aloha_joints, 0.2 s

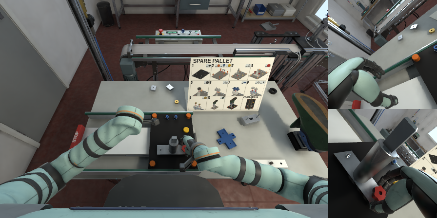R joints 15 39 -64 123 20 -84 91, 294 -94 89, 1 6 -100, 98 22 2, 36, tips 12 15 105, 21 62 105, 6 63 105. L joints 21 23 -44 124 48 -139 122, 371 119 190, 0 0 -100, -94 -35 0, 52, tips 12 -7 104, 17 -72 105, 3 -72 105. Torso joints 378. Base. Head 0 54. Camera 74 -1 718, 57 0 -82, 0 -100 0
[0.363, 0.396, -0.768, 2.164, 0.836, -2.422, 2.123, 0.64, 0.012, -0.007, 0.104, 0.017, -0.072, 0.105, 0.003, -0.072, 0.105, 0.259, 0.685, -1.120, 2.154, 0.341, -1.472, 1.590, 0.44, 0.012, 0.015, 0.105, 0.021, 0.062, 0.105, 0.006, 0.063, 0.105, 0.378, 0.000, 0.000, 0.000, 0.001, 0.948]

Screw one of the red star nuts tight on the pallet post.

[0.362, 0.397, -0.768, 2.164, 0.836, -2.421, 2.122, 0.64, 0.012, -0.007, 0.104, 0.017, -0.072, 0.105, 0.003, -0.072, 0.105, 0.484, 0.877, -1.293, 2.132, 0.430, -0.999, 1.189, 0.35, 0.013, 0.020, 0.105, 0.020, 0.058, 0.105, 0.006, 0.059, 0.105, 0.378, 0.000, 0.000, 0.000, 0.001, 0.948]
